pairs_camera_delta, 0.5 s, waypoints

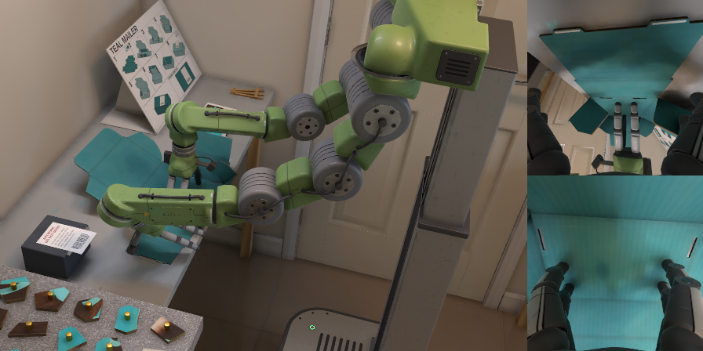R -219 55 1752, -8 79 61, -24 58 -78, 126, tips 18 -74 146, 18 75 146, -18 74 146, -18 -74 147. L -247 133 1619, 26 27 93, -90 -29 33, 126, tips 19 101 127, 18 -101 129, -18 -102 129, -18 100 130. Base. Camera 1135, 7 -79 -61

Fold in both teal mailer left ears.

R: position x=+2 y=+9 z=+7 rotation rx=-0.1 ry=-0.1 rz=-0.6 grip=-1 thumb thumb_x=-1 thumb_y=+3 thumb_z=+2 index index_x=+0 index_y=+3 index_z=+0 middle middle_x=+0 middle_y=-3 middle_z=+1 ring ring_x=+0 ring_y=+2 ring_z=+1 | L: position x=-34 y=+17 z=+3 rotation rx=-15.2 ry=+3.0 rz=+13.0 thumb thumb_x=+0 thumb_y=+0 thumb_z=+0 index index_x=+0 index_y=-1 index_z=-1 middle middle_x=+0 middle_y=+0 middle_z=+0 ring ring_x=+0 ring_y=+2 ring_z=-2 | base forward=+0 left=+0 turn_left=+0.0
